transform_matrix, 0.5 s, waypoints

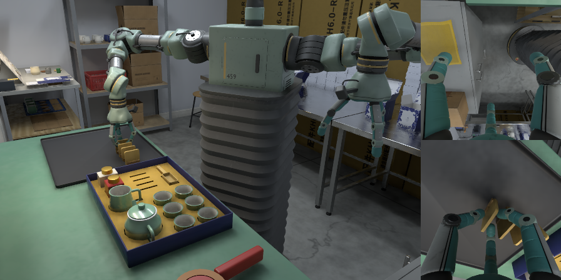R 250 -448 952, 0 0 -100, 51 86 0, 26, tips 0 -21 147, 18 10 147, -18 11 146. L 376 403 1181, 0 0 -100, 0 -100 0, 142, tips 0 82 147, 71 -41 147, -71 -41 147. Base. Camera 1157 428 1456, -82 -43 -38, -47 88 0
right matrix: -0.858 0.514 0.002 0.250 0.514 0.858 0.000 -0.448 -0.002 0.001 -1.000 0.952; gripper: 0.026; thumb: 0.000 -0.021 0.147; index: 0.018 0.010 0.147; middle: -0.018 0.011 0.146
left matrix: 1.000 0.001 -0.002 0.376 0.001 -1.000 0.001 0.403 -0.002 -0.001 -1.000 1.181; gripper: 0.142; thumb: 0.000 0.082 0.147; index: 0.071 -0.041 0.147; middle: -0.071 -0.041 0.147
base: 0.000 0.000 0.000

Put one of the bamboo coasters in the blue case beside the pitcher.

right matrix: -0.857 0.515 0.002 0.251 0.515 0.857 -0.001 -0.447 -0.002 0.001 -1.000 0.952; gripper: 0.016; thumb: 0.000 -0.016 0.147; index: 0.013 0.007 0.147; middle: -0.014 0.009 0.146
left matrix: 1.000 0.001 -0.001 0.376 0.001 -1.000 0.001 0.403 -0.001 -0.001 -1.000 1.181
